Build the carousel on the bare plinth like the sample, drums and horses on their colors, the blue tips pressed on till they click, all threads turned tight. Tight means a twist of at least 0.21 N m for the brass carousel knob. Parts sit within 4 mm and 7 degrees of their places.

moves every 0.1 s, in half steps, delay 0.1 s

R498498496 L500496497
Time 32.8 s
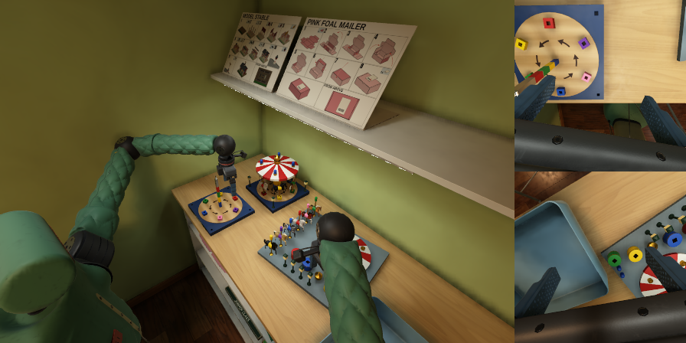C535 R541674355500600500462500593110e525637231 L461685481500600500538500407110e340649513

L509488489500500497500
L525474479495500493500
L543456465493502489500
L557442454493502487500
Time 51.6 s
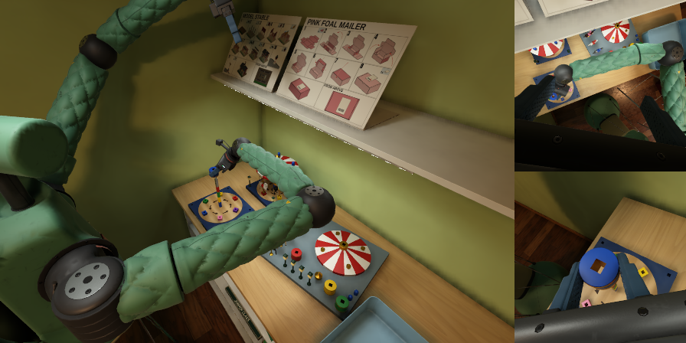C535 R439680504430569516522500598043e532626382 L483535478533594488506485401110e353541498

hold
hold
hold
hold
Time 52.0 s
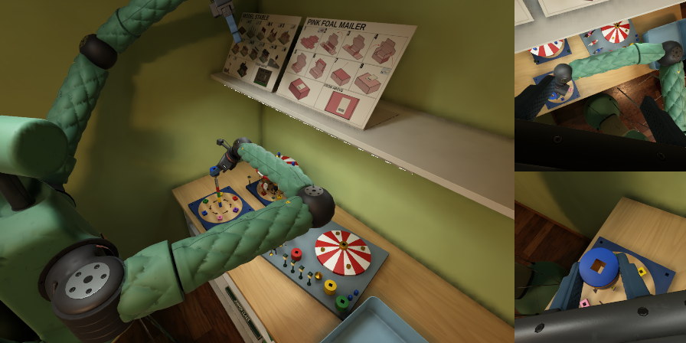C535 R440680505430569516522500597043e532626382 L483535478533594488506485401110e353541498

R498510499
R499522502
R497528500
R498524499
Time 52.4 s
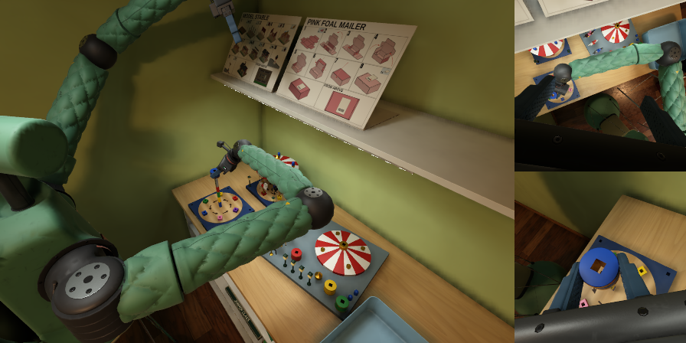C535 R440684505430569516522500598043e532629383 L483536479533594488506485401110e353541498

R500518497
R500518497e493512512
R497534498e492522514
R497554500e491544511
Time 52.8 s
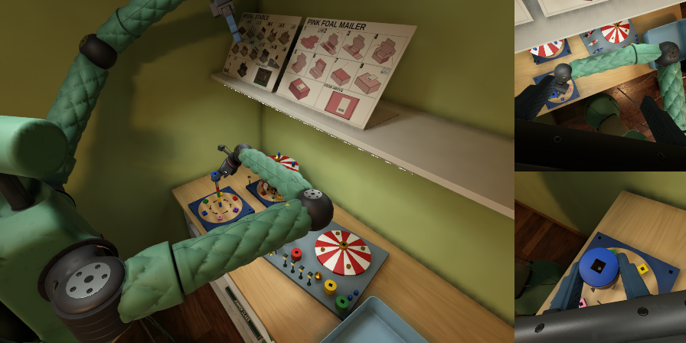C535 R440688505430569516522500597043e532629383 L484535478533594488506485401110e353541498

R497570500e489552514
R497578500e488554511
R497584500
R497584500
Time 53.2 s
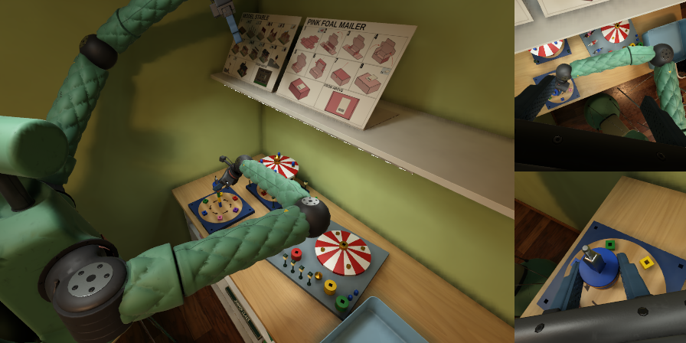C535 R440707505430569516522500598043e530640384 L484536478533594488506485401110e353541498

R497584500
R497582500
R497576500
R497568500e480546515
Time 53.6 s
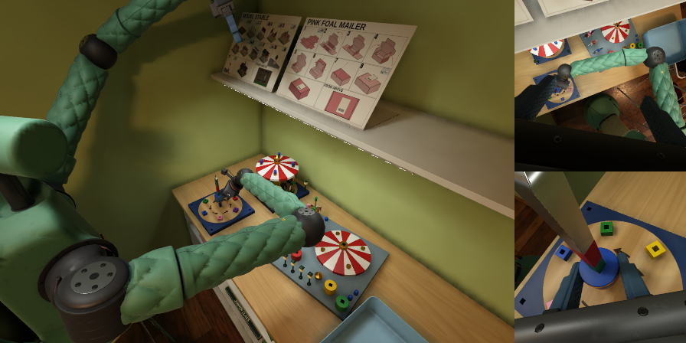C535 R440725505429569516522500598043e528652385 L484536478533594488506485401110e353541498

R497548500
R497524500
R497508500
hold
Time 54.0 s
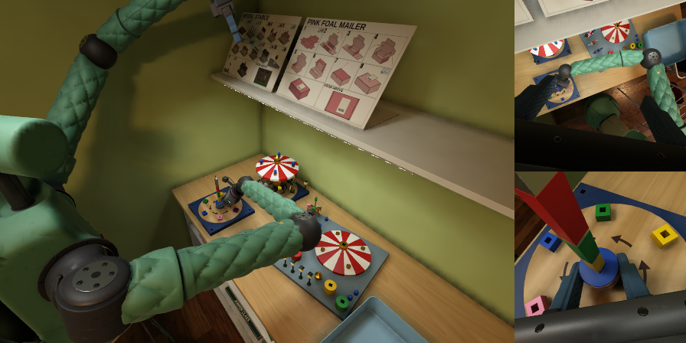C535 R440732505430569516522500597043e527655385 L483536478533594488506485401110e353541498

hold
hold
R498498499
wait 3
R498498499500500500515
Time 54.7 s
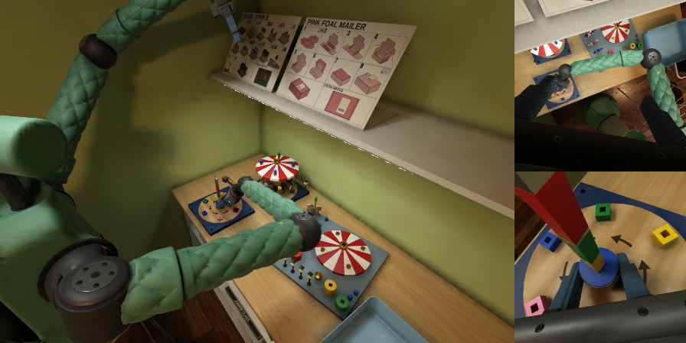C535 R440732505430569516522500598043e527655385 L483536478533594488506485401110e353541498

hold
hold
hold
R498494499
R508482496
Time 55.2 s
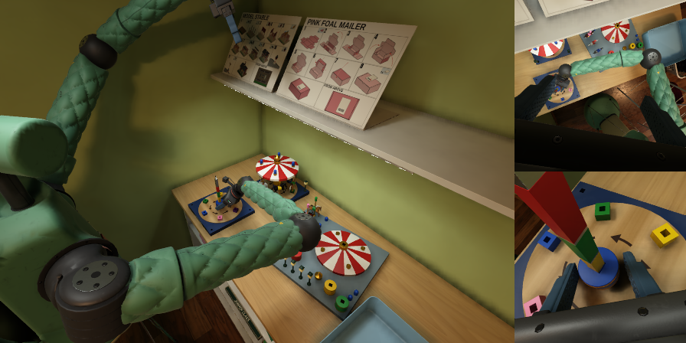C535 R440732505430569516522500597058e527655385 L484536479533594488506485401110e353541498

R521466493
R544450484
R565442473
R576446453500498500500
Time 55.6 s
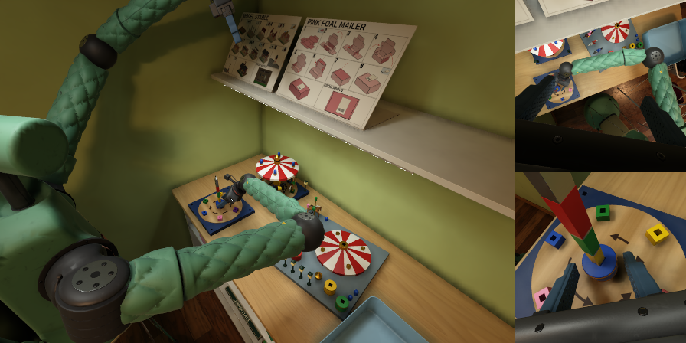C535 R445726503430569516522500597058e529652382 L483535479533594488506485401110e353541498

R575454434500496500500e534480438
R572460425498492499500e532482434
R569458422498486499500e528482436
R568462421500482500500e523486442
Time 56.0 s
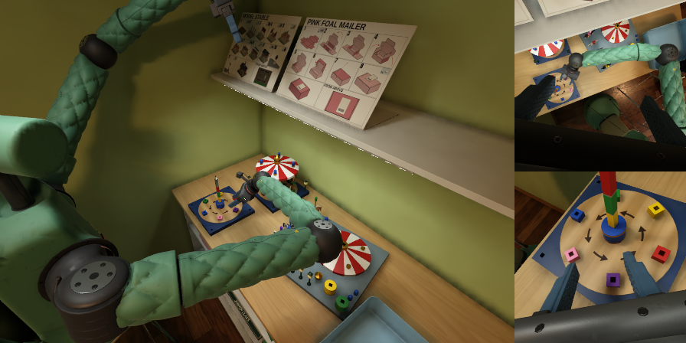C535 R463715489429570513518500598058e540644363 L484535478533594488506485401110e353541498

R571462421500480500500
R568464421500482500500
R568464421498482499500
R569466419498482499500e513488444
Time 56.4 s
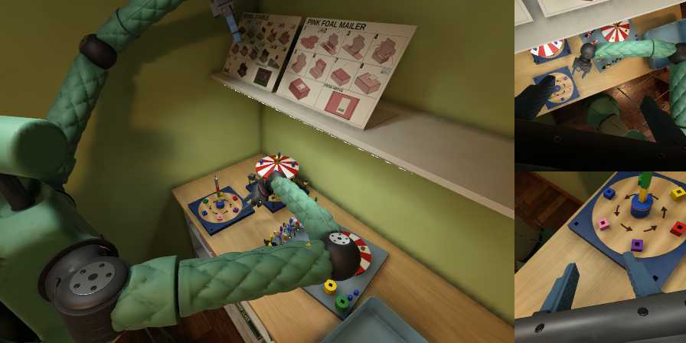C535 R477709474428570505506500600058e544641350 L484535478533594488506485401110e353541498

R570466418499482502500e512484446
R569470417499482502500e510488449
R566474417498482499500e507492452
R570480415498482499500e506494451
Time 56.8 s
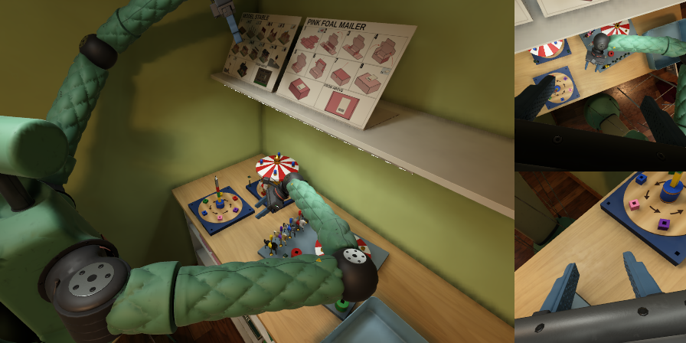C535 R493702456428569496494500600058e547637335 L484536478533594488506485401110e353541498

R570492415500482500500e504494453
R570504418500482500500
R573510415498482499500
R572516419498482499500
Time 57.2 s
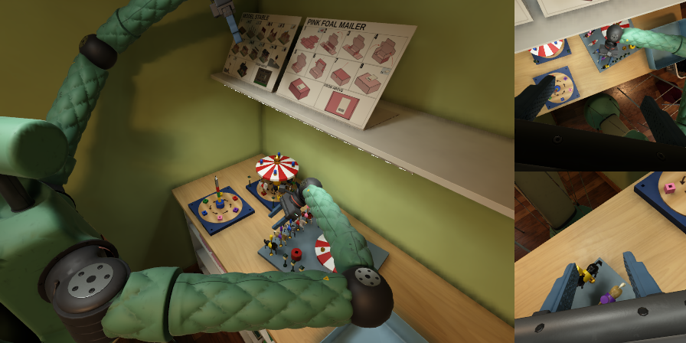C535 R511701435430570485479499598058e548635318 L484535478533594488506485401110e353541498

R573524418498482499500e499504469
R572528419498482499500
R569530422498482499500
R568536424500482500500
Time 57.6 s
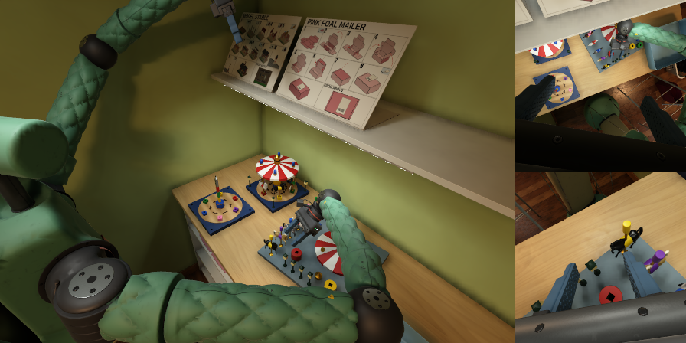C535 R527706418433570476466500594058e548636308 L484535478533594488506485401110e353542498

R570536425500482500500e499508489
R570538425498482499500
R570540425498482499500
R567542425498486499500
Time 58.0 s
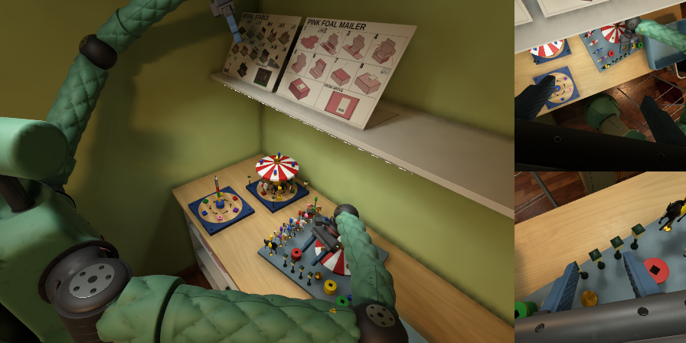C535 R541714403435569468456500590058e548636303 L484536478533594488506485401110e353542498

R564540428498488499500e496514492
R551530446501492498500e499508502
R534520463
R516510480
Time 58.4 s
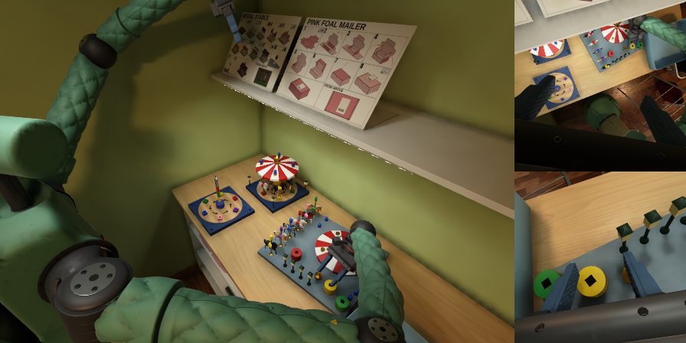C535 R556724388439570463448500585058e547639297 L484535478533594488506485401110e352541498

hold
R498496499
hold
R497498500
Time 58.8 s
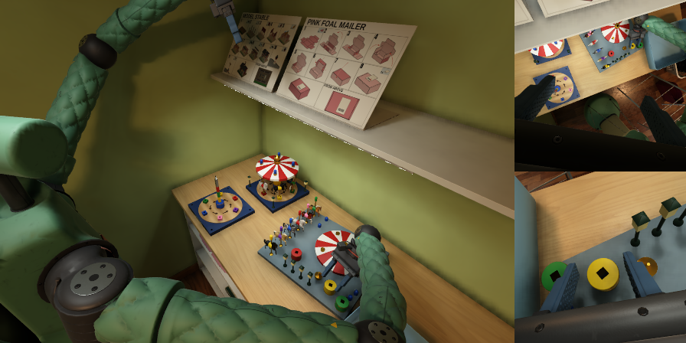C535 R558725386439570463448500585058e546639296 L484536478533594488506485401110e352541498

R496506499
R496518499
R497528500
R497534500
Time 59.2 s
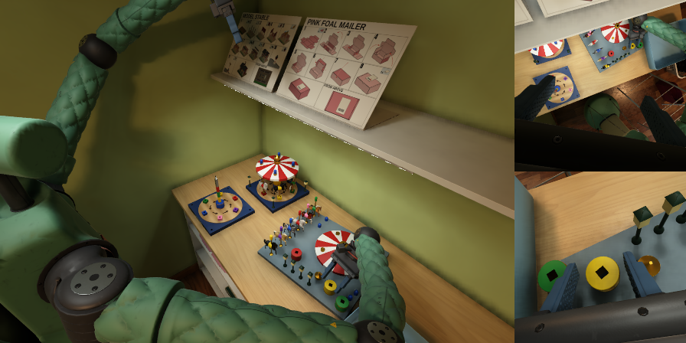C535 R557728386439570463448500585058e546640297 L484535478533594488506485401110e352541498

R498530499
R497520498
R497508498500500500500
hold
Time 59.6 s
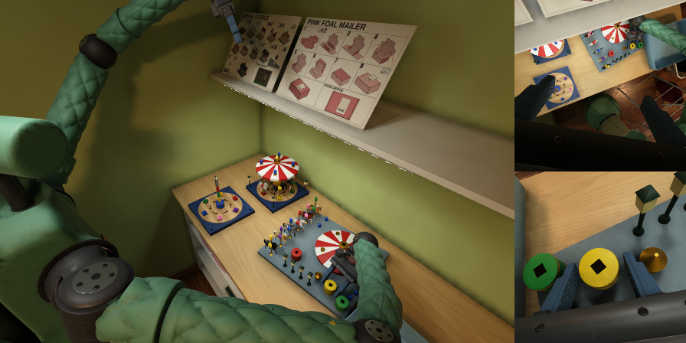C535 R558734386439570462448500585058e546643299 L484536478533594488506485401110e352541498

R497496500
R497496500500500500460
R497496500500500500460
R498496499498500499460
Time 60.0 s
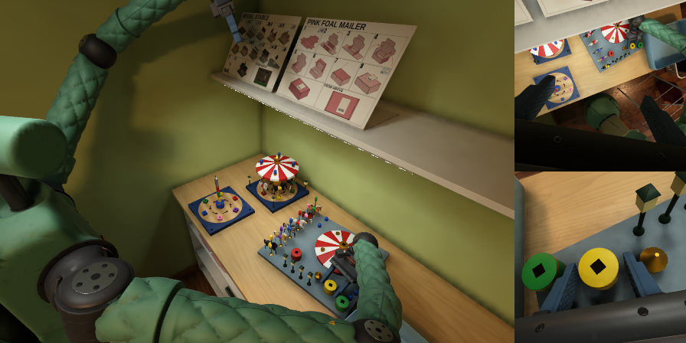C535 R557734386439569462448500585056e546643299 L484535478533594488506485401110e352541498

R498496499498500499460
R497496500500500500490
R497496500500500500490
R497490500500500500490
R496472499
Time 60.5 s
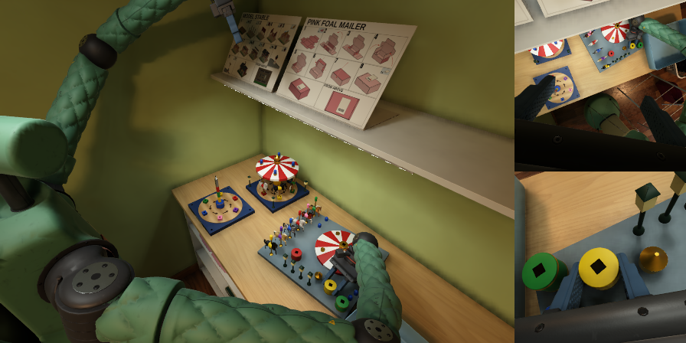C535 R558734386439569462448501585043e546643299 L484536478533594488506485401110e352541498

R494446501500502500500e504484508
R493414505500504500500e502472497
R484398513500506500500e502472497
R468398528500508500500e504476508
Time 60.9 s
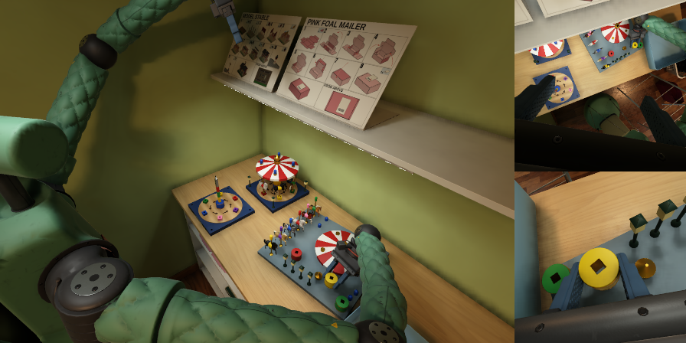C535 R557721387438570464450500586043e547638296 L484536478533594488506485401110e352541498

R451410546500508500500e505480522
R436434562500508500500e507488539
R426452574499508502500
R424466577499508502500
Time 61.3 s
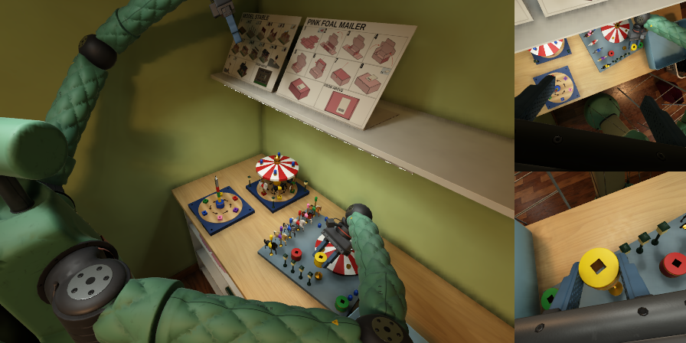C535 R543703400436570467455501589043e547632299 L484535478533594488506485401110e353542498

R419476576500508500500
R416476577502508501500e506504563
R418474578502508501500e505498568
R421474578500508500500e503504571
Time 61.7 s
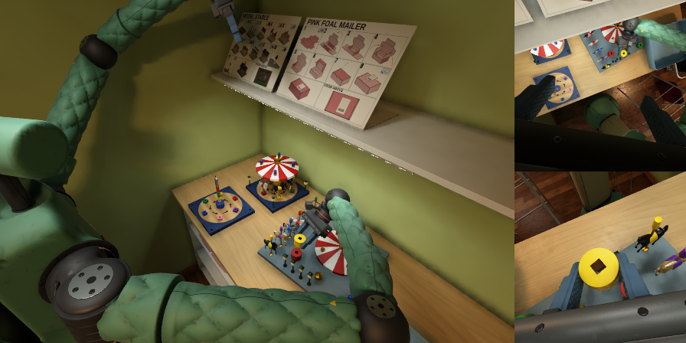C535 R527699417434569471460501592043e548632309 L484536478533594488506485401110e353542498

R418476578500508500500e501508572
R417476579500508500500e500504574
R421478578501508498500e498504580
R421474578503508500500e496500579
